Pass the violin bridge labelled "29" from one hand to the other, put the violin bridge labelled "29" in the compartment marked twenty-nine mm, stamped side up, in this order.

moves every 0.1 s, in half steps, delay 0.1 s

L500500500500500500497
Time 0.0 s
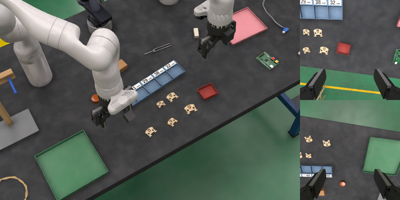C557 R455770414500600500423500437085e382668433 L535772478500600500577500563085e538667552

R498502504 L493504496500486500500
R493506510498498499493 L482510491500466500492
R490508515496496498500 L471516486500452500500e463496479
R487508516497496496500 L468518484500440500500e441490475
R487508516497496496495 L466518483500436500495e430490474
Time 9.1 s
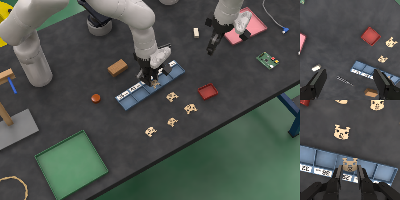C557 R480807474507600494435500424027e425674451 L538780492487599506452499412085e476689517

R496516518508526506500 L521492521500508496500
R498520513504516504500
R499514506503508504500 L500500500
hold
hold
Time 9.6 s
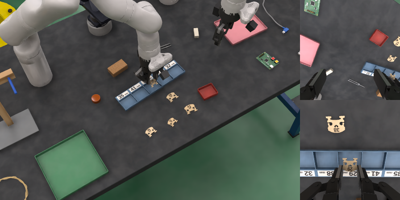C557 R479812478499600500421499439027e430677451 L544777498491599505446500416085e477686519

R501518498
R503536499
R499534502
R499518502
R498514504
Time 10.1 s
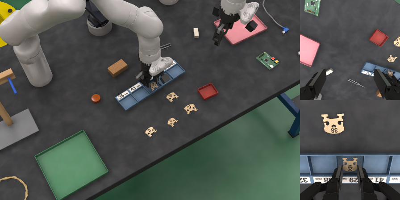C557 R480817478499600500421499439027e433681450 L544777498491599506446500416085e477686519

R496512504501500498510
R497508505501500498503
R499500502
R499484502
R500464500500500500525
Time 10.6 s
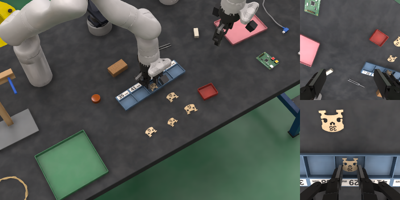C557 R479819479500600500421500439027e434681451 L544777498491599506446500416085e477686519

R503436499
R501418498501500503540
R501408498502500501540
R500414500500500500540
R502432501499500502521
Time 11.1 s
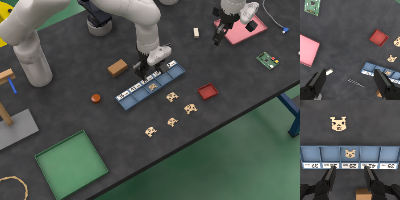C557 R479801479500600500421500439064e423672451 L544777498491599506446500416085e477686519

R499454502
R498476499
hold
hold
hold
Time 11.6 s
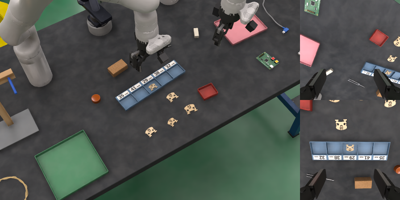C557 R479790479500600500421500439085e418668453 L544777498491599506446500416085e477686519

hold
hold
hold
hold
hold
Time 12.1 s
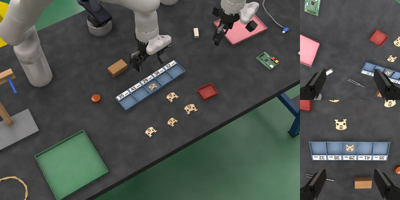C557 R479790479500600500421500439085e418668453 L544777498491599506446500416085e477686519

hold
hold
hold
hold
hold
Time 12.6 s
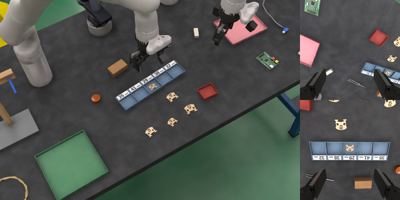C557 R479790479500600500421500439085e418668453 L544777498491599506446500416085e477686519

done
